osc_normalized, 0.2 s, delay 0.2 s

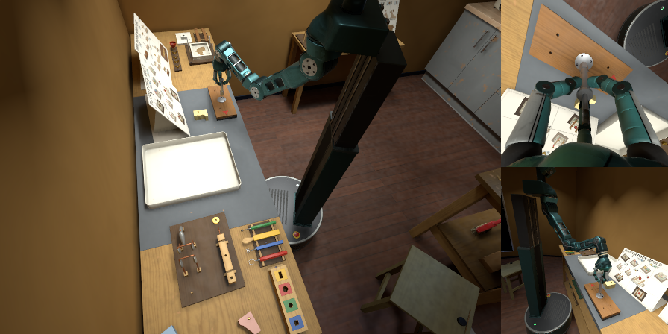R 504 -351 958, 0 0 -100, -43 90 0, 10, tips 0 -13 152, 12 7 152, -12 7 152. Base. Camera 242 840 1863, 2 -58 -82, -99 -13 6

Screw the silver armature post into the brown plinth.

[0.004, 0.001, -0.016, 0.003, 0.006, 0.000, 1.00, 0.000, 0.000, 0.000, 0.000, 0.000, 0.000, 0.000, 0.000, 0.000, 0.000, 0.000, 0.000]
